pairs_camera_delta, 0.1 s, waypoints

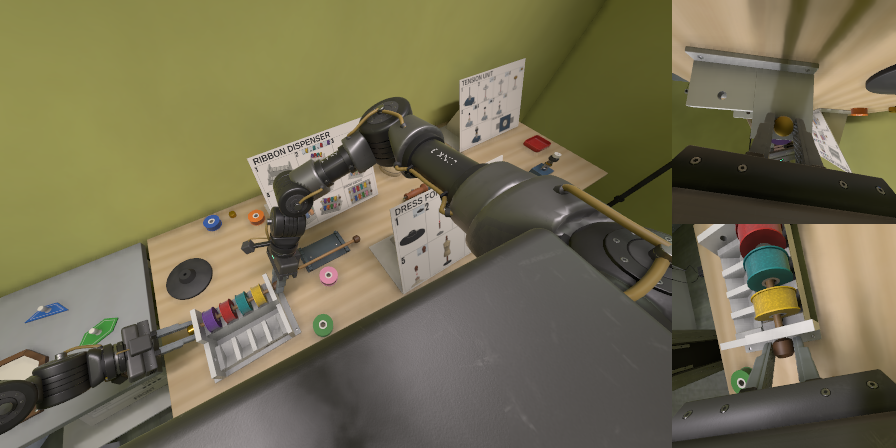R -162 168 663, -23 83 50, -48 -55 68, 26. L -372 272 599, 70 -11 70, -50 -78 38, 25. Base. Camera 737, 0 -56 -83

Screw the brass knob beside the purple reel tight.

R: position x=+0 y=+0 z=+1 rotation rx=-0.3 ry=-0.3 rz=+0.2 grip=-14 | L: position x=+0 y=-1 z=+0 rotation rx=+16.0 ry=-7.6 rz=+5.8 grip=-13 | base forward=+0 left=+0 turn_left=+0.0
